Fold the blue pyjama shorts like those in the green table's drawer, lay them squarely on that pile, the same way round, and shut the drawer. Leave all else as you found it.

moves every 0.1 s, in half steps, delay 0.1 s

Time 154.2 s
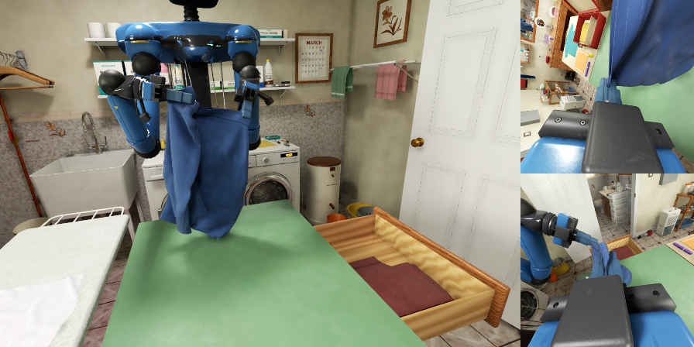C519 R448508457597523500500500400009e384554510 L487524469498558418468577555004e485561554

R491500491500508498500 L521454488490488479500
R491500489500508500500 L519454488490488479500
R493498489500508500500 L521452486490486477500
R493498491500508500500 L521452484490486477500
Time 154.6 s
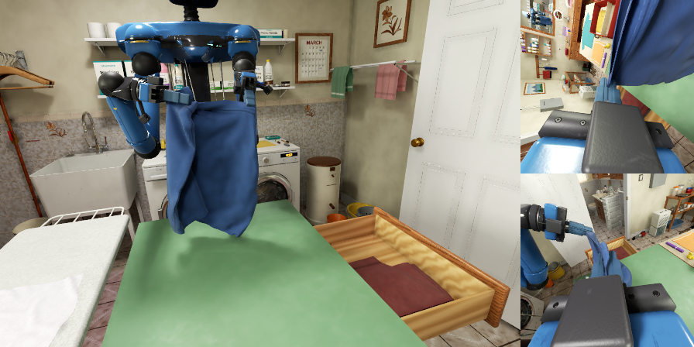C519 R446508454598521494494500400009e383555511 L492514465515550415477585547004e482558547

R491500489500510500500 L519452484492488479500
R489500491500508500500 L515460488492490483500
R489500495498504500500 L513470493493492487500
L510484497
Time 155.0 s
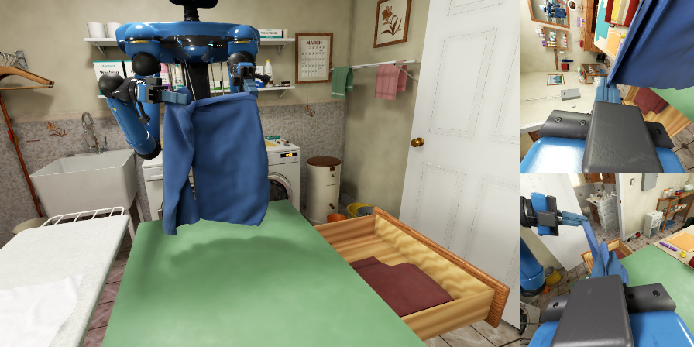C519 R445508452597520489489500401009e383555512 L494506463526544414485590541004e480555543

hold
hold
hold
hold
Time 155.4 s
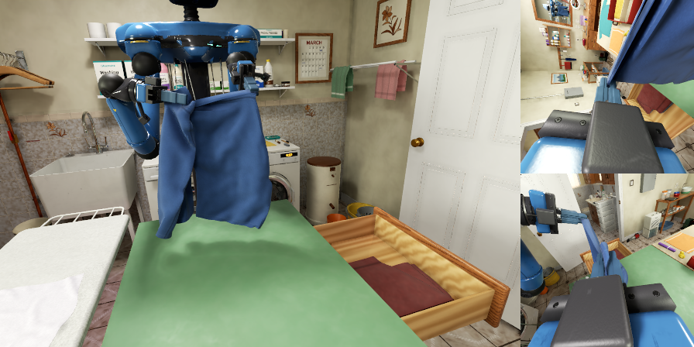C519 R445508452597520489488499401009e383556512 L495505462528543414487591540004e479555542

hold
hold
L504498502
hold
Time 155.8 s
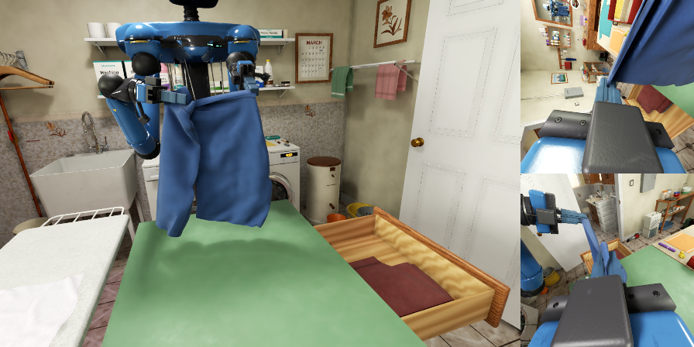C519 R445508452597520489488499401009e383556512 L495505462528542414487591540004e479555542

hold
hold
hold
hold
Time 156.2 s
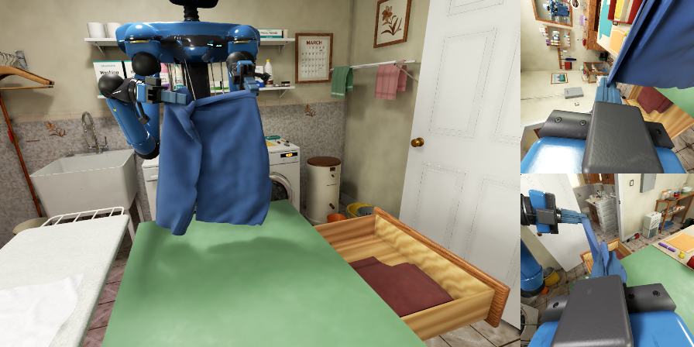C519 R445508452597520489488499401009e383556512 L495505462528542414487591540004e479555542

hold
hold
hold
hold
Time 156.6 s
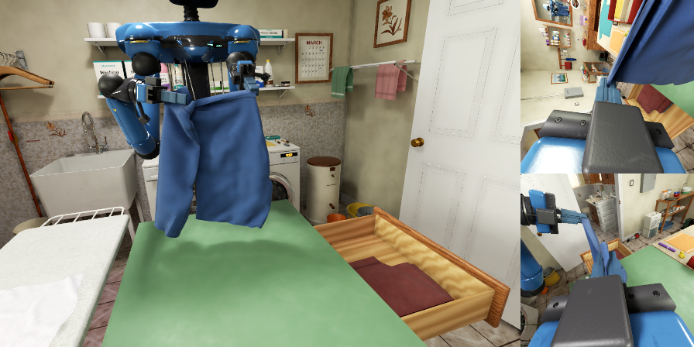C519 R445508452597520489488499401009e383556512 L495505462528542414487591540004e479555542

hold
hold
hold
hold
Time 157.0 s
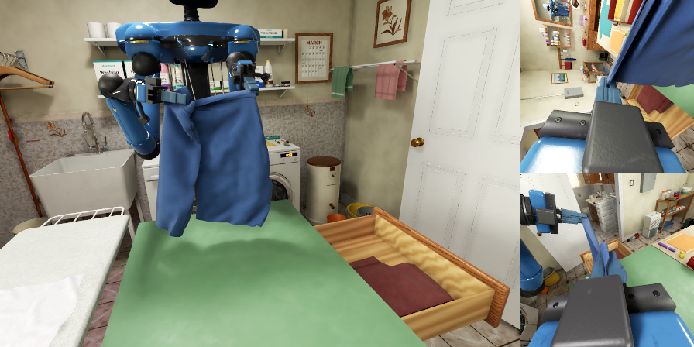C519 R445508452597520489488499401009e383556512 L495505462528542414487591540004e479555542

hold
hold
hold
hold
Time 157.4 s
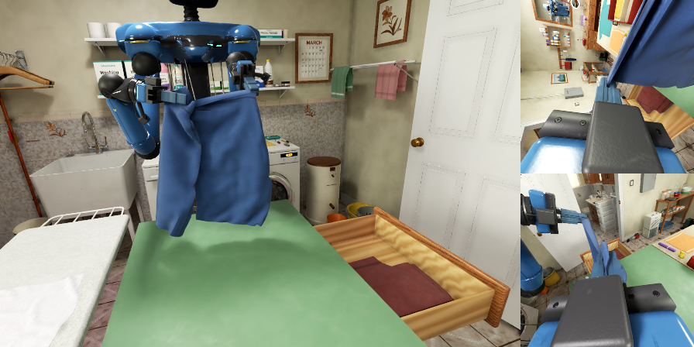C519 R445508452597520489488499401009e383556512 L495505462528542414487591540004e479555542

hold
hold
hold
hold
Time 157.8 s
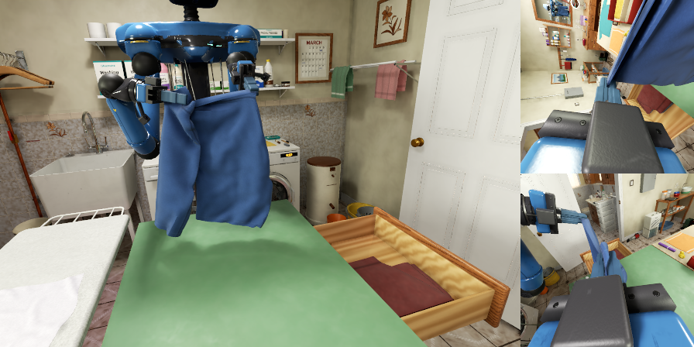C519 R445508452597520489488499401009e383556512 L495505462528542414487591540004e479555542

hold
hold
hold
hold
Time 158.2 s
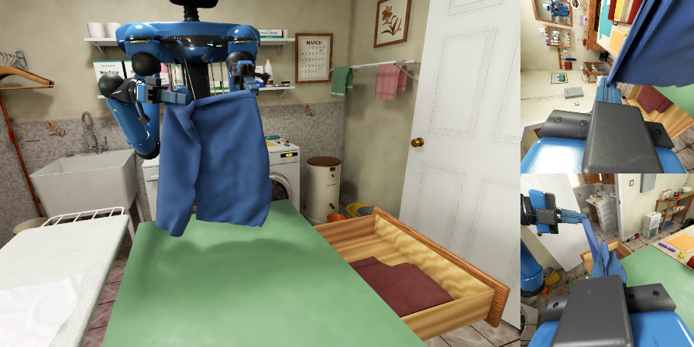C519 R445508452597520489488499401009e383556512 L495505462528542414487591540004e479555542

hold
hold
hold
hold
hold
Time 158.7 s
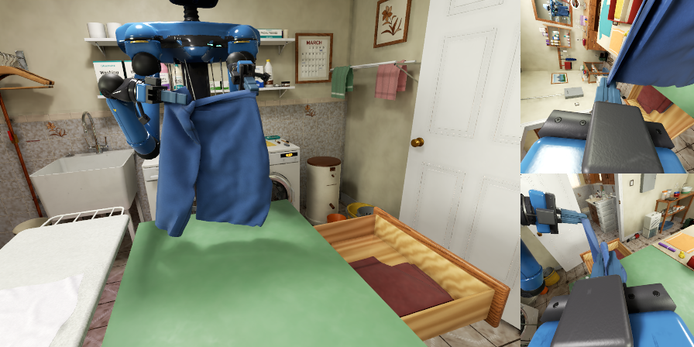C519 R445508452597520489488499401009e383556512 L495505462528542414487591540004e479555542

hold
hold
R500508504500500504500 L498490498498498498500
R505514508500498504500 L489480495496498498500
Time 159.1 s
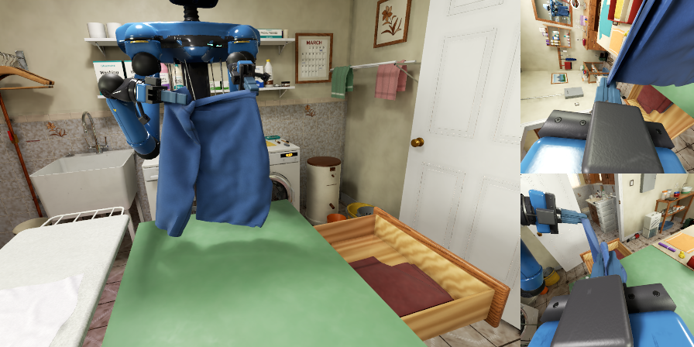C519 R445508452597520489488499401009e383556513 L494505462528542414487591540004e479554541

R509522509501496506500 L479468492494498499500
R513528513501494506500 L471460491492498499500
R515530515500494504500 L465458489492498497500
R516528517502494504500 L465458487492500497500
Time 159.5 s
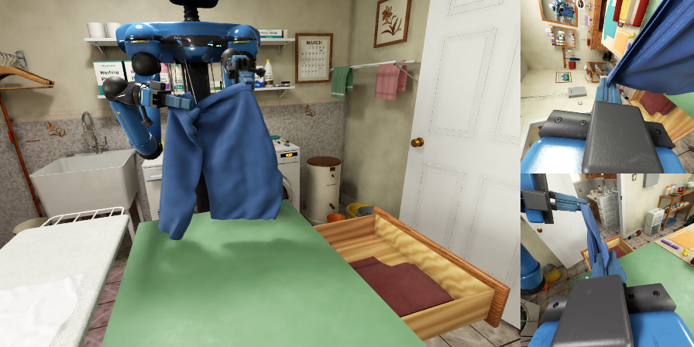C519 R448513454597523491491500400009e383557515 L490499460529538412487592536004e476552537

R518528516501494506500 L467456487492500497500
R517528514501494506500 L469458489492500497500
R513524511500496504500 L475466492494500499500
R509516509500496502500 L482476496496500498500
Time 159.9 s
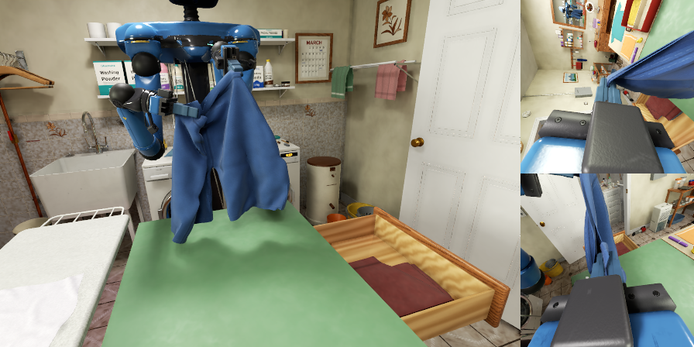C519 R452520457596526496496500400009e385559518 L482489457531532410490595531004e468546531

R505508506500498502500 L490486499
L498492500498500500500
hold
hold
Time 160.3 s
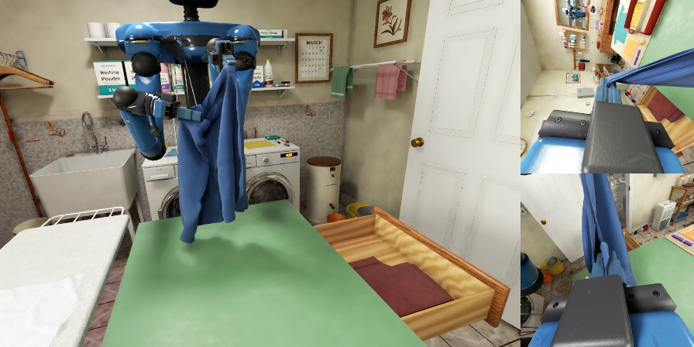C519 R453522458596527497497501400009e385559519 L480487457531531410490595530004e467545530

hold
R500498502
hold
hold
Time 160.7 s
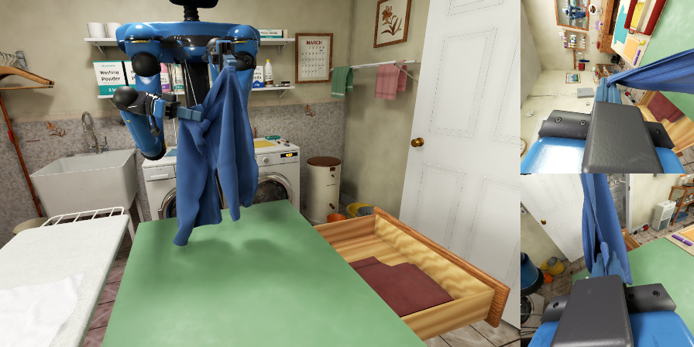C519 R453521458596527497497501400009e385559519 L480487457531531410490595530004e467545530

R498500500
R498500500500500500540
R498500502500500500540
R498500502500500500540
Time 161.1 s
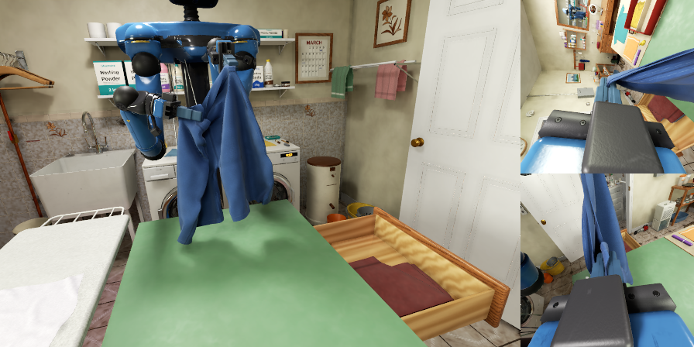C519 R453521458596526497497501400009e385559519 L480487457531531410490595530004e467545530

R498500502500500500540
R500500500500500500526
hold
hold
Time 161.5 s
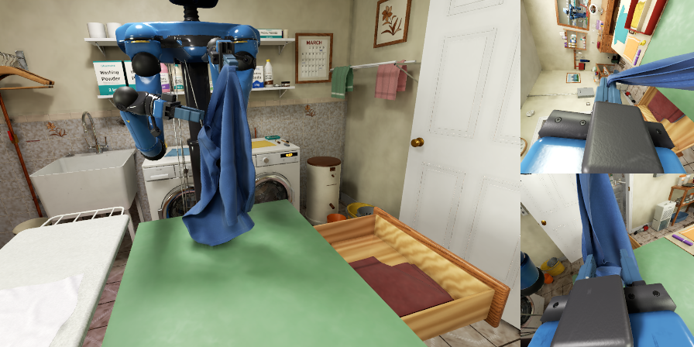C519 R453522458596526497496501400051e385559519 L480487457531531410490595529004e467545530

hold
hold
hold
hold
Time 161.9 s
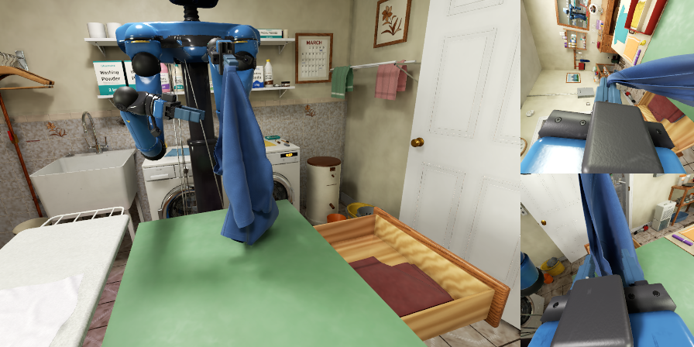C519 R453522458596526497496501400051e385559519 L481487457531531410490595529004e467545530

hold
R498498502
R498498504498498502500
hold
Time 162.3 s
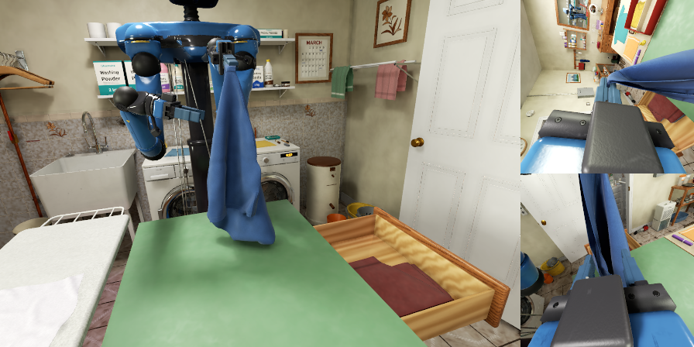C519 R453521458596526497497501400051e385559519 L480487457531531410490595529004e467545530

R500498500500500500500
hold
hold
R482500504500500500504
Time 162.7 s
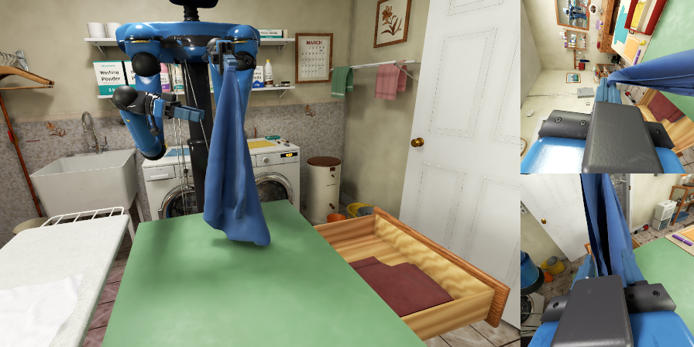C519 R453521458596527497497500400051e385559519 L480487457531531410490595529004e467545530

R460502506500500500513
R440506506500500498500
R432510507500500498520
R438512502500498500500
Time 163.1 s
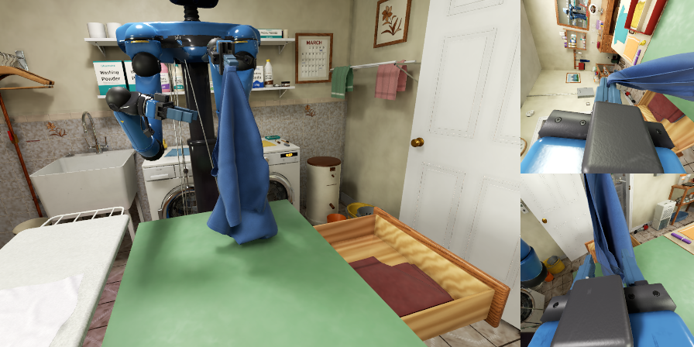C519 R443522459596526497497501400051e380560521 L481487457531531410490595529004e467545530

R447516497498496502500
R457526492498494504500
R463536490501492506500
R467546489501490506500 L500500500
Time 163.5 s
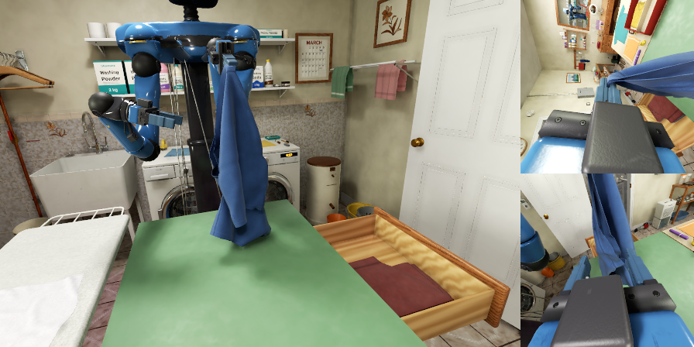C519 R433526458596527499499500400071e377560521 L480487457531531410490595529004e467545530

R467554491499490506500
R469564493499490506500
R473572493501492508500
R479582494501492508500
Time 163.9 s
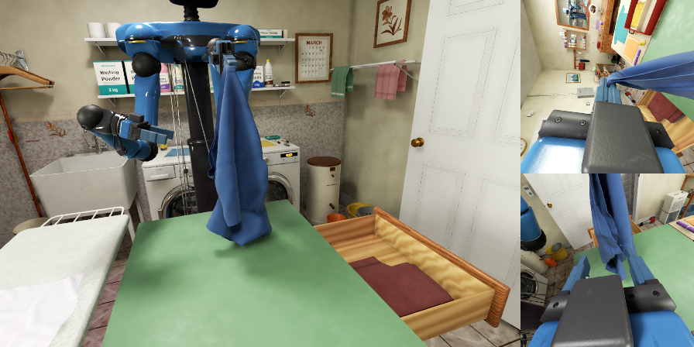C519 R425539456595531507507499400071e375560521 L480487457531531410490595529004e467545530

R485586493499492508500
R491572495499492506500
R498552498500494504500
R500528500
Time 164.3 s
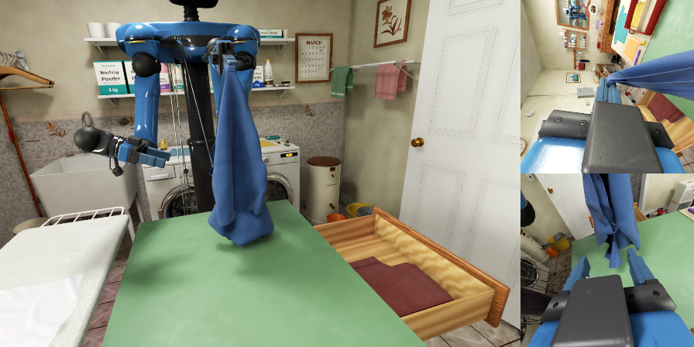C519 R422557454592536513514500401071e375561523 L480487457531531410490595529004e467545530

hold
R498500502
hold
hold
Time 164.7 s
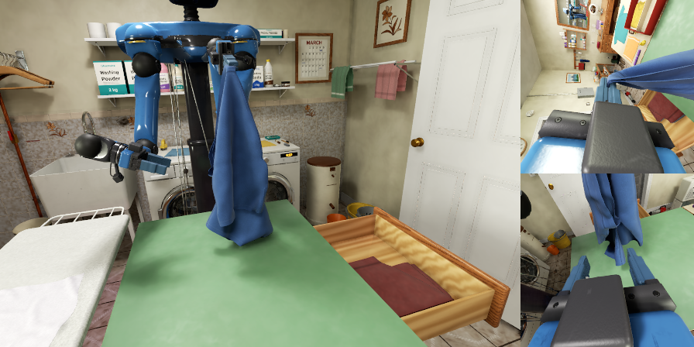C519 R422560455592537514515500401071e375561523 L480487457531531410490595529004e467545530

hold
hold
hold
R500498500
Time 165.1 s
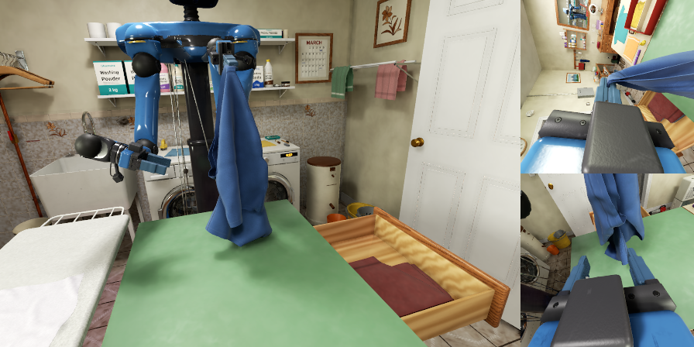C519 R422560455592537514515500401071e375561523 L480487457531531410490595529004e467545530

hold
hold
hold
hold
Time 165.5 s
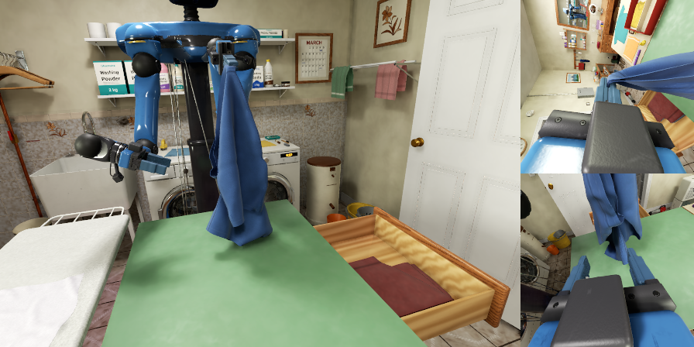C519 R422560454592537514515500401071e375561523 L480487457531531410490595529004e467545530

hold
hold
hold
hold
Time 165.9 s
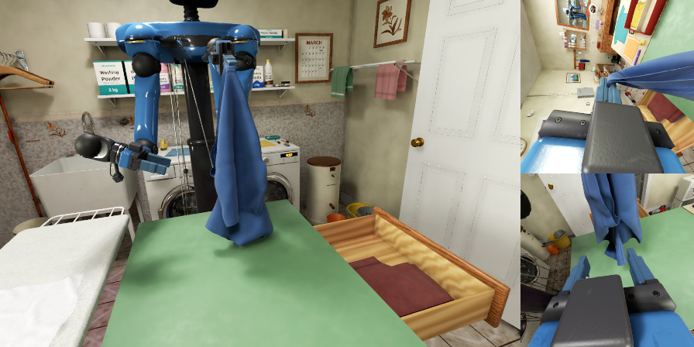C519 R422560454592537514515500401071e375561523 L480487457531531410490595529004e467545530

hold
hold
hold
hold
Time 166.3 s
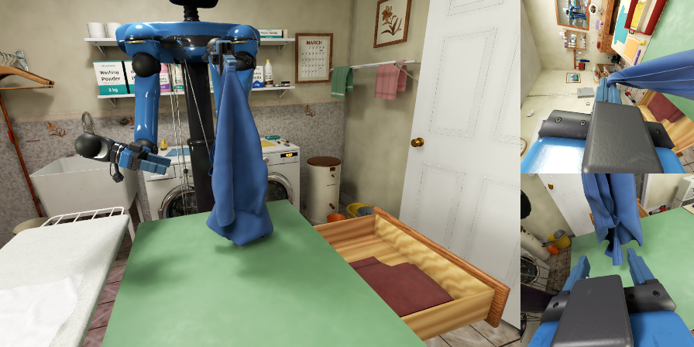C519 R422560454592537514515500401071e375561523 L480487457531531410490595529004e467545530

hold
hold
hold
hold
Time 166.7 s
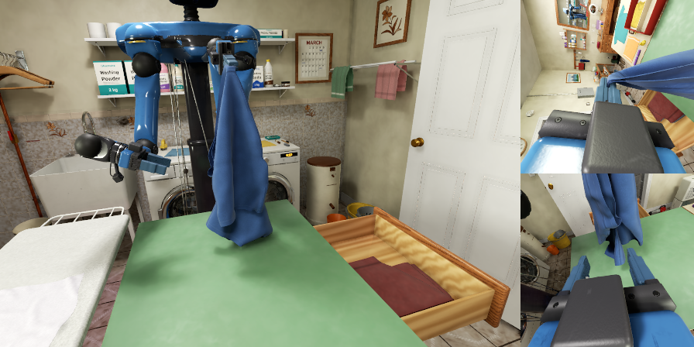C519 R422560454592537514515500401071e375561523 L480487457531531410490595529004e467545530

hold
hold
hold
hold
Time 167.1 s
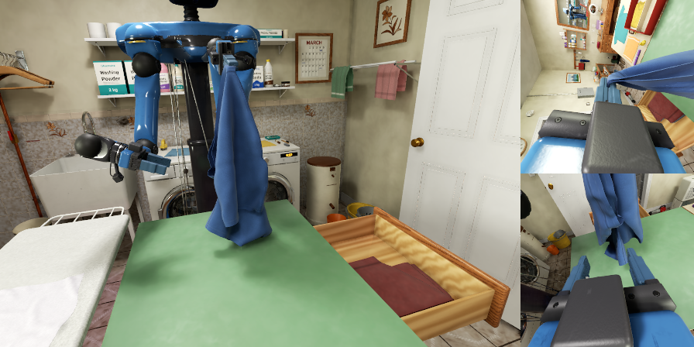C519 R422560454592537514515500401071e375561523 L480487457531531410490595529004e467545530

hold
hold
hold
hold
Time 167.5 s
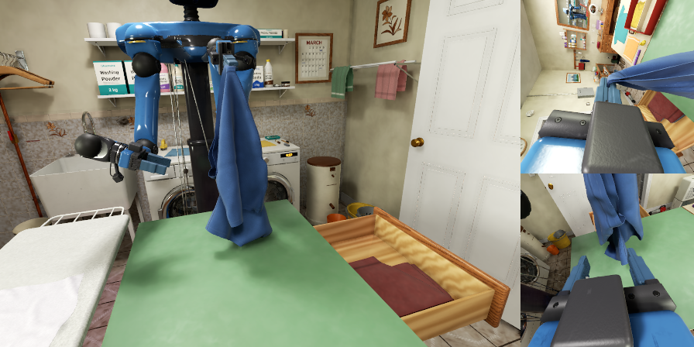C519 R422560454592537514515500401071e375561523 L480487457531531410490595529004e467545530

hold
hold
hold
hold
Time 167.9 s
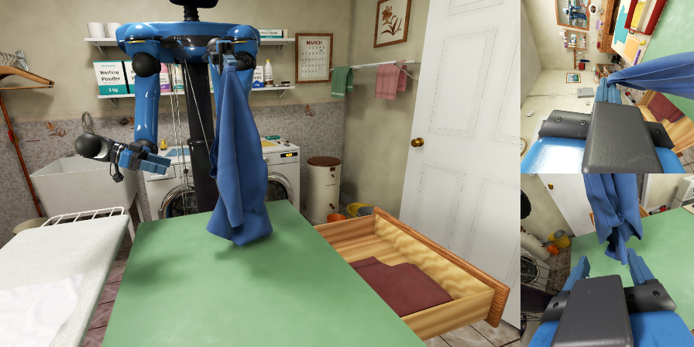C519 R422560454592537514515500401071e375561523 L480487457531531410490595529004e467545530

hold
hold
hold
hold
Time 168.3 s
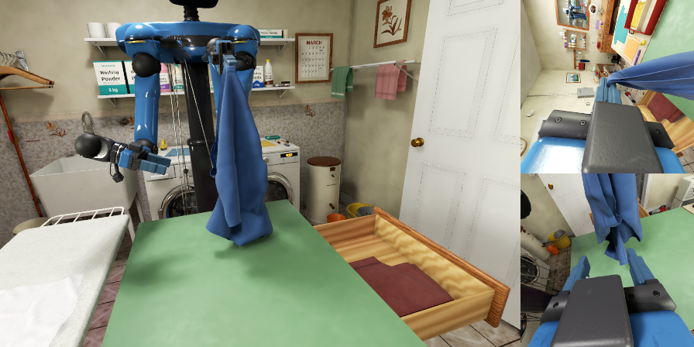C519 R422560454592537514515500401071e375561523 L480487457531531410490595529004e467545530

hold
hold
hold
hold
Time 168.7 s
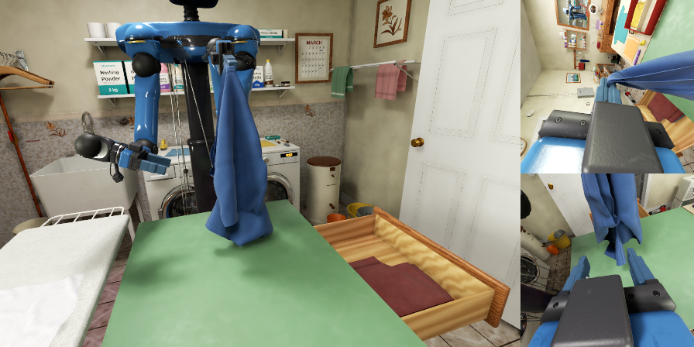C519 R422560454592537514515500401071e375561523 L480487457531531410490595529004e467545530

hold
hold
hold
hold
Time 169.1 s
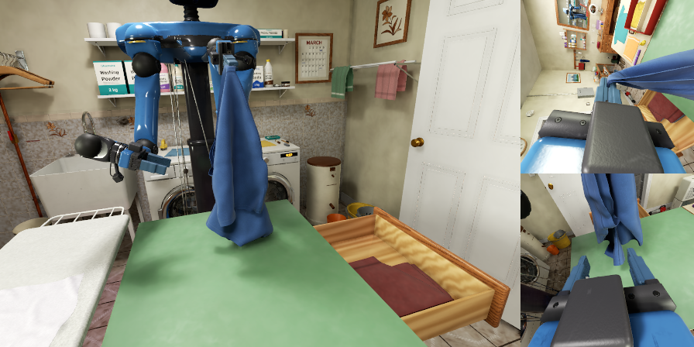C519 R422560454592537514515500401071e375561523 L480487457531531410490595529004e467545530

hold
hold
hold
hold
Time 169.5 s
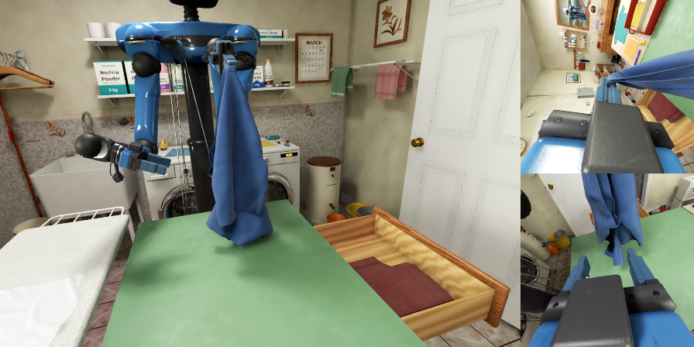C519 R422560454592537514515500401071e375561523 L480487457531531410490595529004e467545530

hold
hold
hold
hold
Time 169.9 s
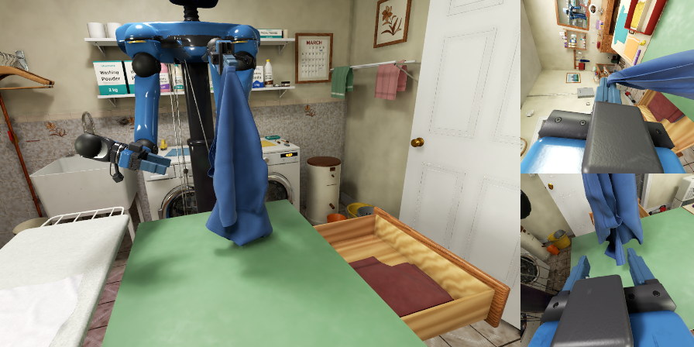C519 R422560454592537514515500401071e375561523 L480487457531531410490595529004e467545530

hold
hold
hold
hold
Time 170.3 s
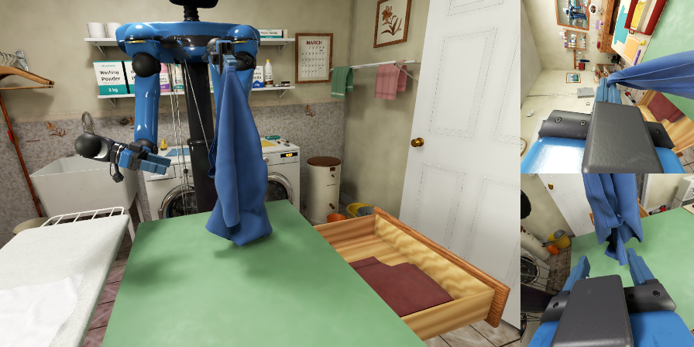C519 R422560454592537514515500401071e375561523 L480487457531531410490595529004e467545530

hold
hold
hold
hold
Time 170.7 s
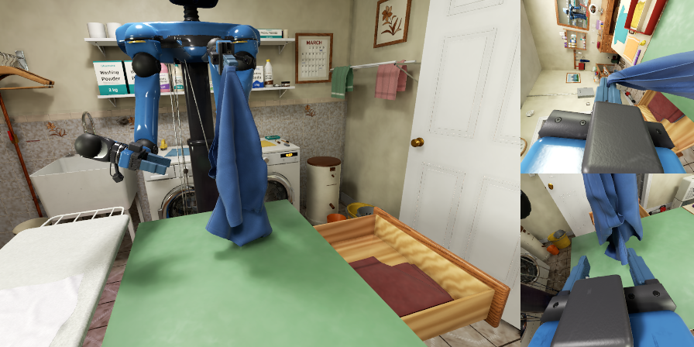C519 R422560454592537514515500401071e375561523 L480487457531531410490595529004e467545530

hold
hold
R504500502 L500498502498504500500
R508500501498498500500 L498498502498508500500
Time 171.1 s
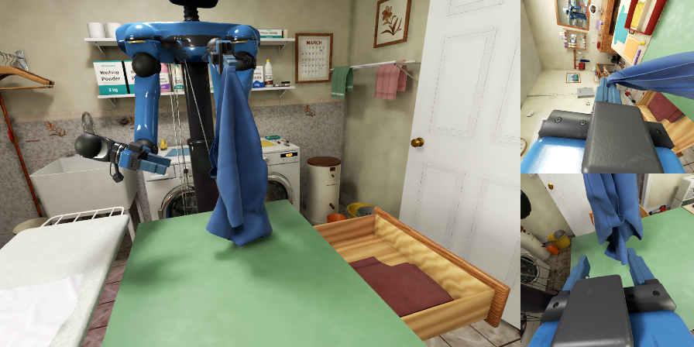C519 R422560454592537514515500401071e375561523 L480487457530531410490595529004e467545530

R512500503500496500500 L498498500500512500500
R516498502500494500497 L500498500500514500500
R518500502500494500500 L500498500500516500500
R518500502500496500500 L498498500500516500500
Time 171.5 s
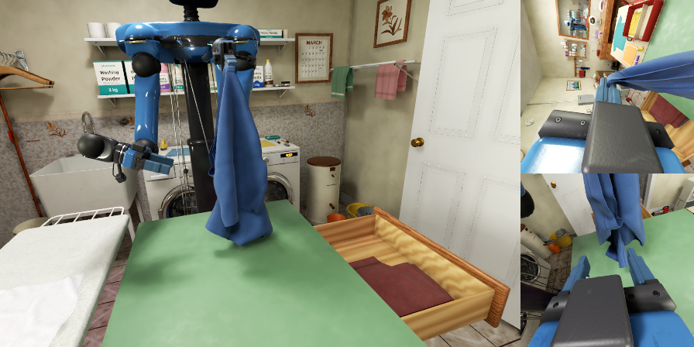C519 R425560455591537517519500402068e376560521 L480487456520531407494595530004e471546530

R517500504500496498500 L498498500498516500500
R517500504500494498500 L498498502498516500500
R516498502500494500500 L496496502500518500500
R516498502500494500500 L498496500500518500500
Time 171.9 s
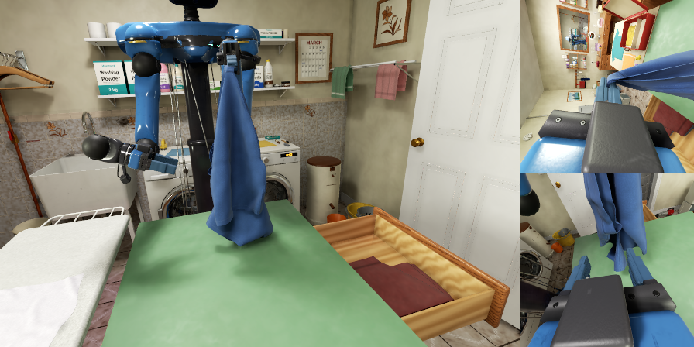C519 R429560455591536521522500403068e377560520 L479487456508531405498595531004e476546530

R516500502500494500500 L498498500500516502500
R516500502500496498500 L498500502500516502500
R516500502500496498500 L498498502498516500500
R517500504500494500497 L498498502498516500500
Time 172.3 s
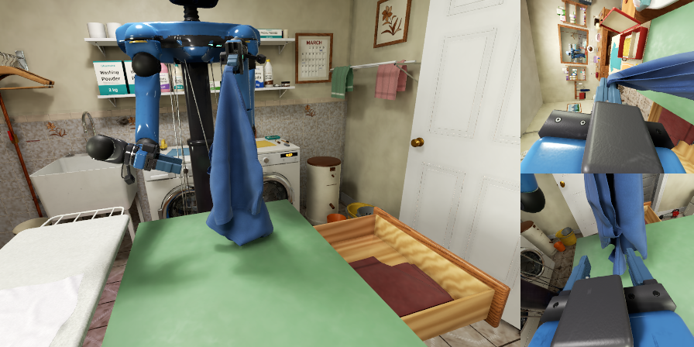C519 R433560456590535525526500404068e379559519 L479487456496531405501595530004e481547530

R517500504500494500500 L498496502500518500500
R518500502500496500500 L498498502500518500500
R518500502500496500500 L498498502500516500500
R516500502500494498500 L498498502500516500500
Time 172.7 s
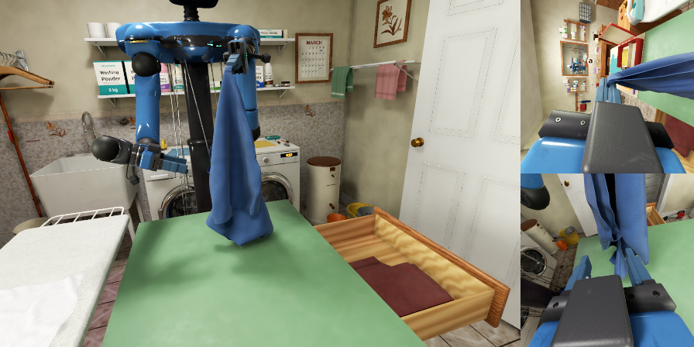C519 R437560456589536528530500405065e380558518 L479487457486531406505595530004e485546530

R516500502500494498500 L498498502500516502500
R516500502500494500500 L498498502500516502500
R512500503 L498498502498514500500
R508498503500498500500 L498498502498510500500
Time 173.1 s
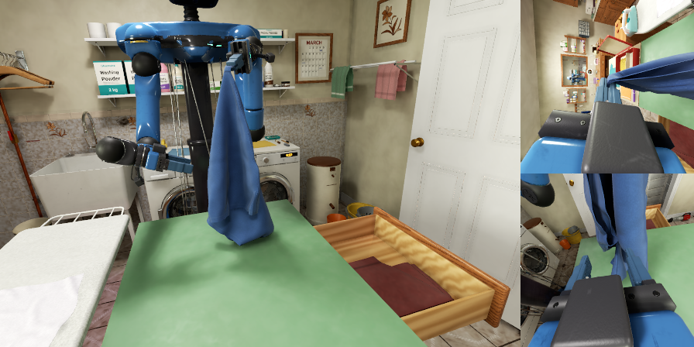C519 R441561457588535532534500406065e382557516 L478487457473531409509595529004e491546530

hold
hold
L498498502
R500500500
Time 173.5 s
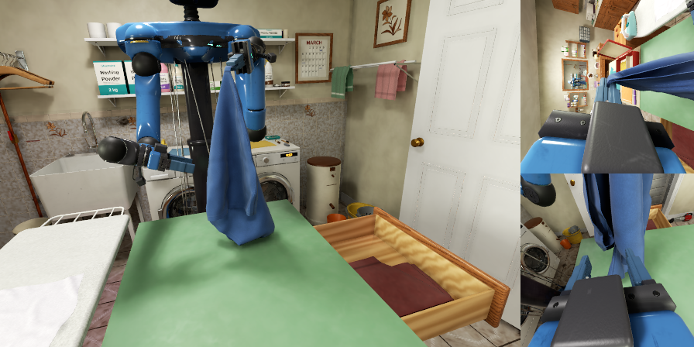C519 R441561457588535532535500406065e382557516 L478487457471530409509595529004e492546530

hold
hold
hold
hold
hold
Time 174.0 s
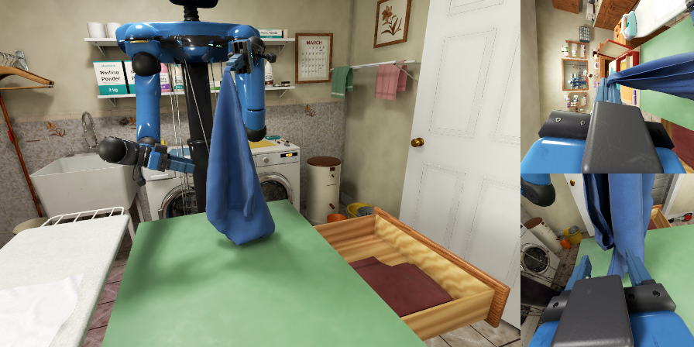C519 R441561457588535532535500406065e382557515 L478487457471530409509595529004e491546530

hold
hold
hold
hold
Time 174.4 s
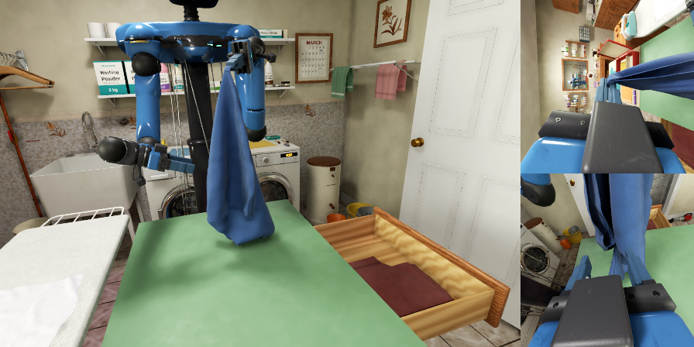C519 R441561457588535532535500406065e382557515 L478487457471530409509595529004e491546530

hold
hold
hold
hold
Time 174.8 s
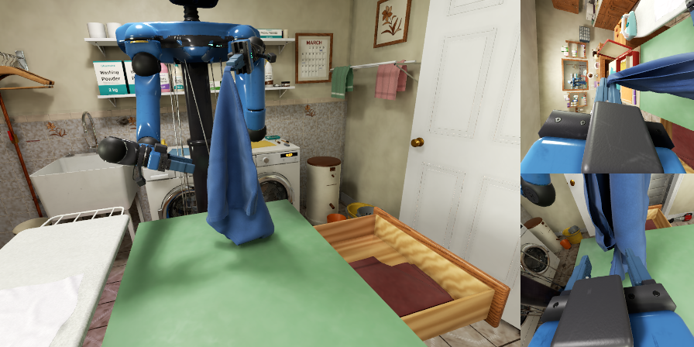C519 R441561457588535532535500406065e382557515 L478487457471530409509595529004e491546530

hold
hold
hold
hold
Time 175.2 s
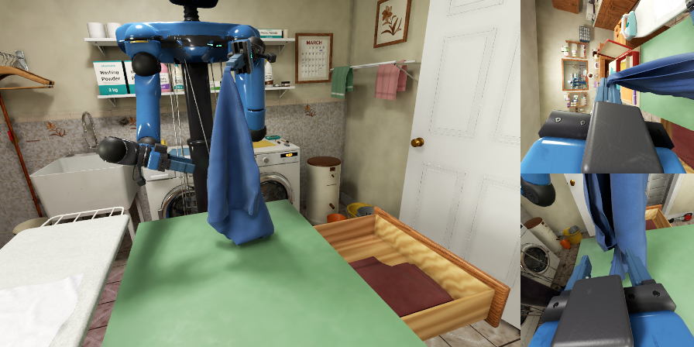C519 R441561457588535532535500406065e382557515 L478487457471530409509595529004e491546530

hold
hold
hold
hold
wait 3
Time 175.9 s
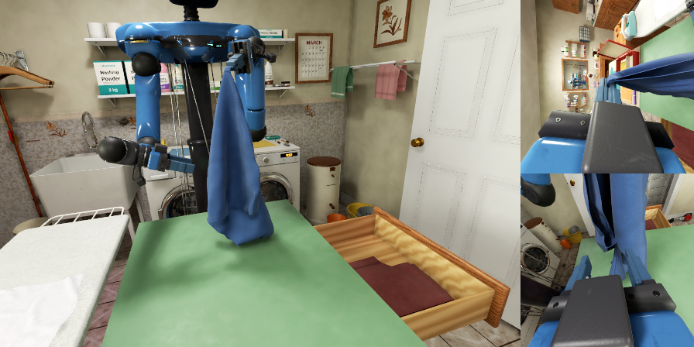C519 R441561457588535532535500406065e382557515 L478487457471530409509595529004e491546530

hold
hold
hold
hold
